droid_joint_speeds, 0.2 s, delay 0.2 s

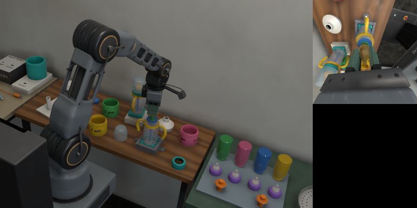R joints 12 17 112 0 52 -124, 461 -82 181, -1 0 -100, -93 -37 1, 24. Torso joints 496. Base. Camera -538 -544 980, 75 34 -58, 47 -88 9

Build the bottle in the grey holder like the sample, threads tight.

[0.00, 0.00, 0.00, 0.00, 0.00, 0.00, 0.78, 0.000, 0.000, 0.000, 0.00]
